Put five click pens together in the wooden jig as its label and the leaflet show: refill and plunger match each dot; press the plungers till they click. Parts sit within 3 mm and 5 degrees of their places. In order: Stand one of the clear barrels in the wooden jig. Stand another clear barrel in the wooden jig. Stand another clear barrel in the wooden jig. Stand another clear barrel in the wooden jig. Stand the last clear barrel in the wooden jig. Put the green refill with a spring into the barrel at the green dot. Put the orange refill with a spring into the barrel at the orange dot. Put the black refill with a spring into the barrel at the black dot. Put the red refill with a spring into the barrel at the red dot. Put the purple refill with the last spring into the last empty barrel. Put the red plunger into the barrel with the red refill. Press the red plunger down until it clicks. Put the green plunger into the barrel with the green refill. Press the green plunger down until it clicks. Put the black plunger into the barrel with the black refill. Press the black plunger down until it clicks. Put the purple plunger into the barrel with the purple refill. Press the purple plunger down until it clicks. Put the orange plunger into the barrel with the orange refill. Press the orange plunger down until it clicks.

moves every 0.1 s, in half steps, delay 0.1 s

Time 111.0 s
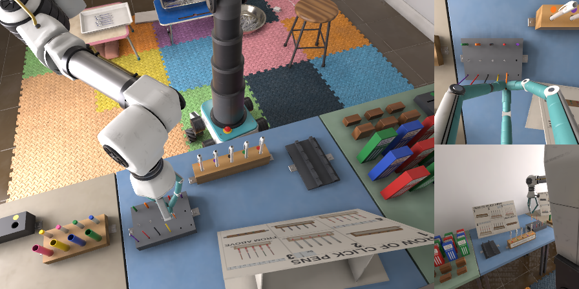C558 R466654310500600500597500477000t500493700i505503700m495503700e407576381

R489500522
hold
hold
hold
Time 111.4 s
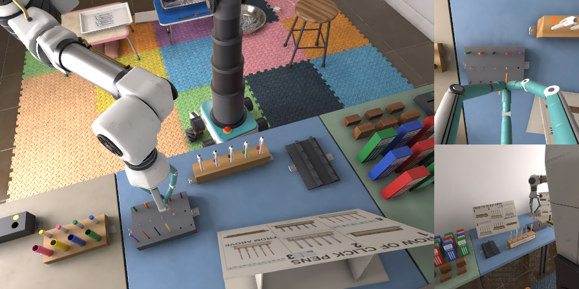C558 R464654312500600500597500477000t500493700i505503700m495503700e405575383

R501510504
R500518507
R498526508
R499524506
R499524503i498498499
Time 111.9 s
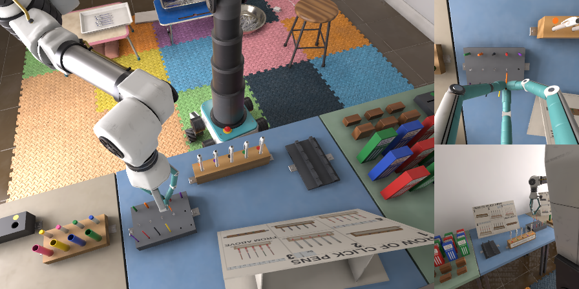C558 R464657313500600500597500477000t500493700i505503700m495503700e405576383

R501522502
R501518502
hold
hold
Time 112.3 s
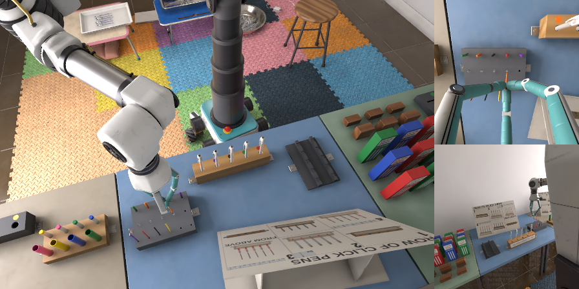C558 R464660313500600500597500477000t500493700i505503700m495503700e405577383

hold
hold
hold
R501506504
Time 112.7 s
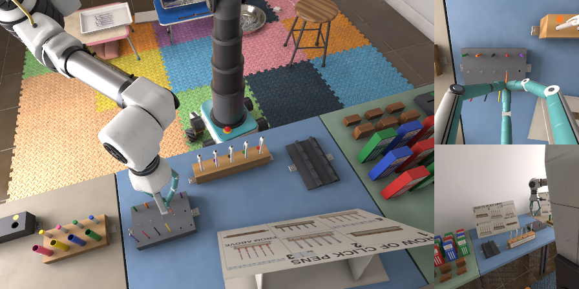C558 R464660313500600500597500477000t500493700i505503700m495503700e405578383

R501510504
R502516503
R501518502
R501518502
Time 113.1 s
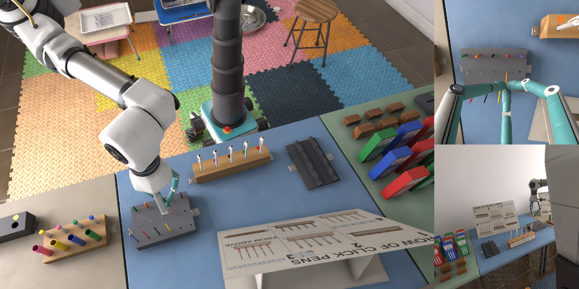C558 R464662313500600500597500477000t500493700i505503700m495503700e406578383

R501518502
R502514503
R501512504
R501510504
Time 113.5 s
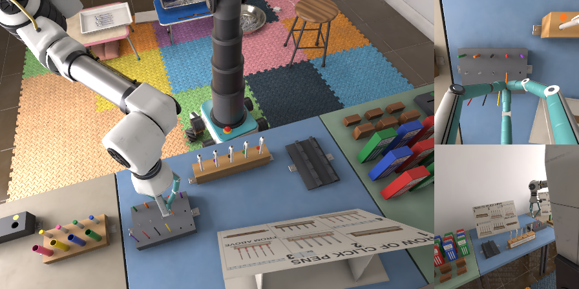C558 R464665313500600500597500477000t500493700i505503700m495503700e406579383

R499510503
hold
hold
hold
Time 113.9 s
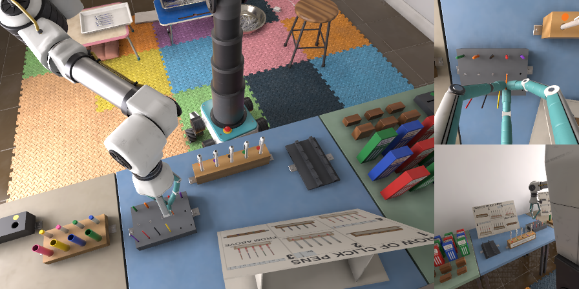C558 R464666313500600500597500477000t500493700i505503700m495503699e406580383

R501480502e493480500
R501456502
R501424502
R503402505
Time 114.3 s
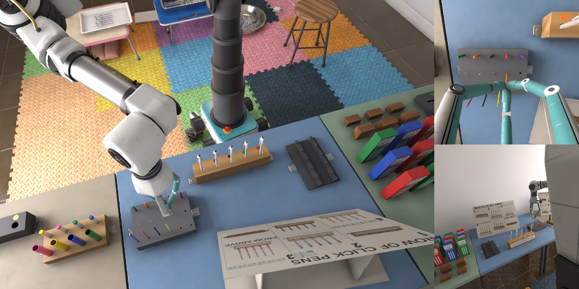C558 R464664313500600500597500477000t500493700i505503700m495503699e406578383

R507382510
R513374523
R530384547
R547402575i497499499m502497499
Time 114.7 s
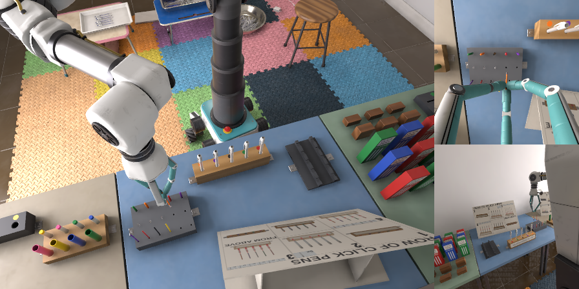C558 R465643315500600500597500477000t500493700i505503700m495503699e403571384

R562426593
R567446604
R566466600500500500500
R560484590e499488498
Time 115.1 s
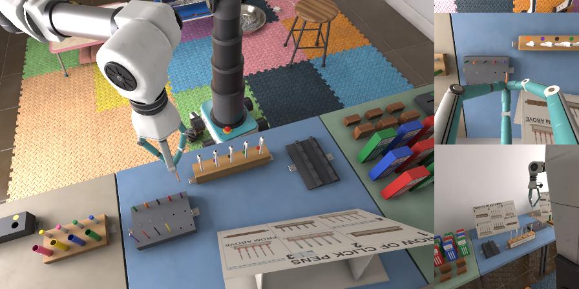C558 R475630330500600499597500477000t500493700i505503700m494503700e401568384

R553500580
R546510570
R532510551
hold
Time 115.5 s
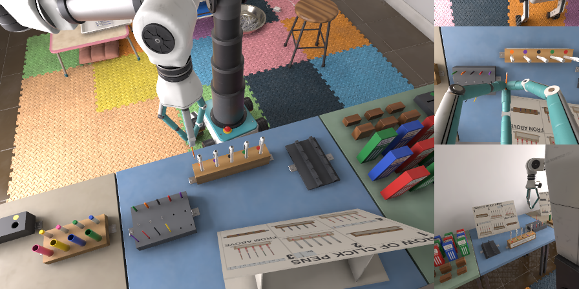C558 R483630341500600499597500477000t500493700i505503700m494503700e402568384

hold
hold
hold
R500508507
R497514514m503499499
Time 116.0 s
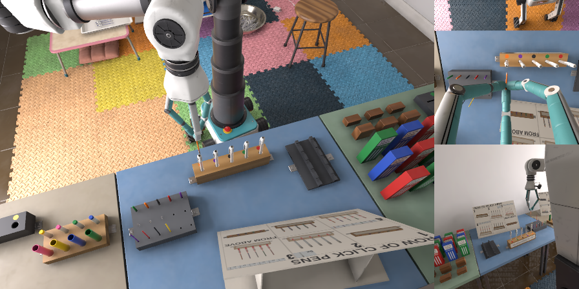C558 R485630344500600499597500477000t500493700i505503700m494503700e402569384

R495520518
R495520518
R497522514
R500522507
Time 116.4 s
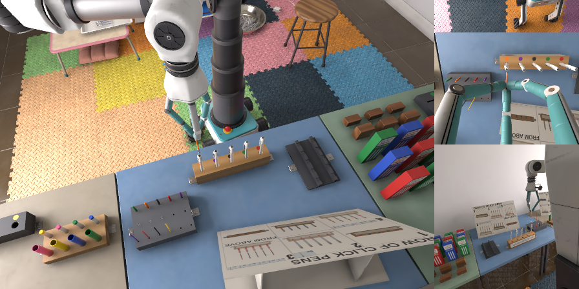C558 R484633347500600499597500477000t500493700i505503700m495503700e401569385

R501524504
R501524502
R501524502
R502522503
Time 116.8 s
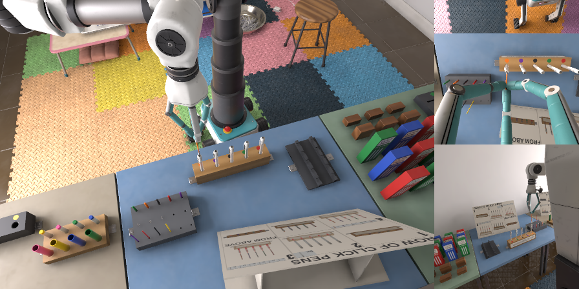C558 R484637347500600500597500477000t500493700i505503700m495503700e401571385

R502516503
hold
R499504503
hold
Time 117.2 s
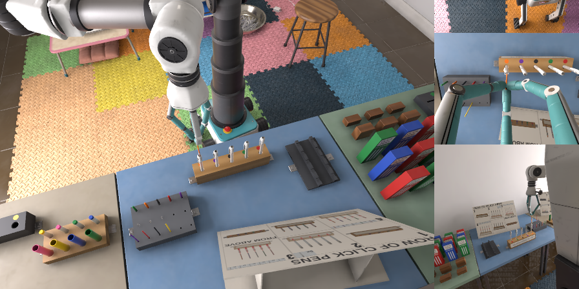C558 R484639347500600500597500477000t500493700i505503700m495503700e401571385

hold
hold
R501524502
R503546501
R503566501501500502500
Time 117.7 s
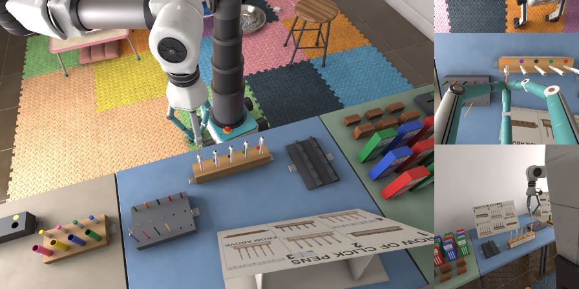C558 R484641347500600499597500477000t500493700i505503700m495503700e401572386

R502570499
R501568502
R503562501
R501554502
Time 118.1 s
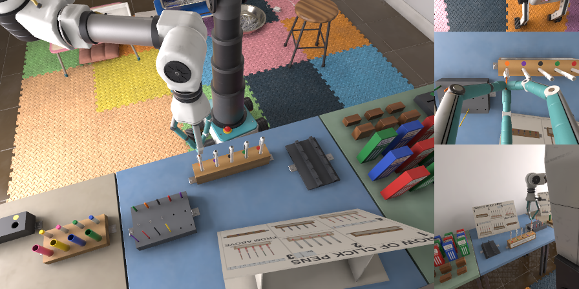C558 R484652347499600500597501477000t500493700i505503700m495503700e402576386

R501546502i499499499m502498499
R501530502t500501500i499500500m501499500
Rt500499500i501500500m499500500
Rt500498500i501501500m499501500
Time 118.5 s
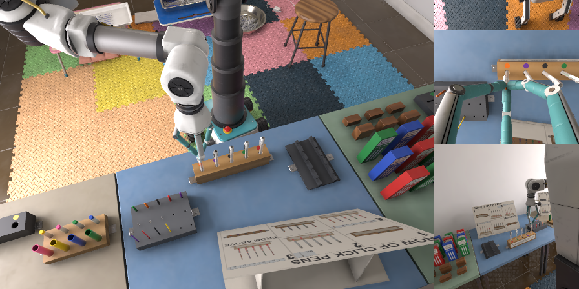C558 R484659347499600500597501477001t500493700i506504700m494503700e403579386

Rt500498500i502501500m498501500
Rt500497500i502501500m498501500
Rt500495500i505503500m495503500
hold
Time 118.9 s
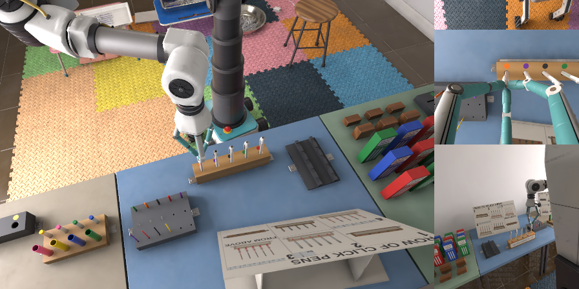C558 R484660347499600500597501477006t500490700i507505700m493504700e403579386

hold
hold
hold
hold
R497478499
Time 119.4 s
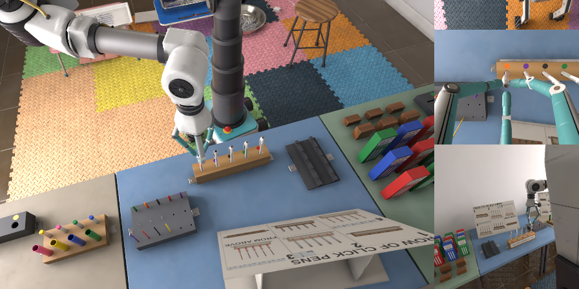C558 R484660347499600500597501477015t500486700i512507700m488507700e403579386

R492460491
R476458465
R460474438
R445490414
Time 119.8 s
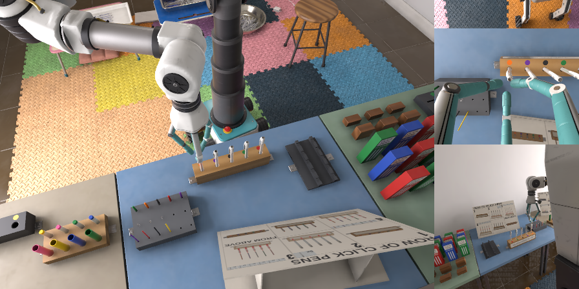C558 R481654342499600500597501477015t500486700i512507700m488507700e401576386

R439500401
R436502396
R434502397e506486491
R434504397499500498500e511488488
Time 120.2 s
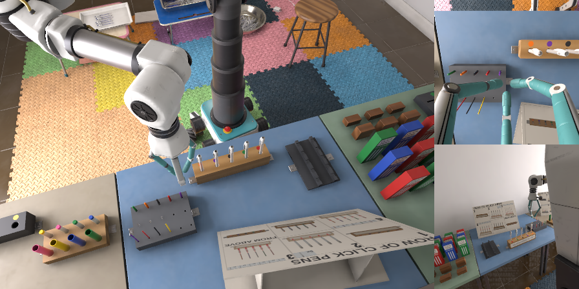C558 R470654325499600501597501477015t500486700i512507700m488507700e402575385

R436508401e516492484
R441516412
R449524423
R457532435
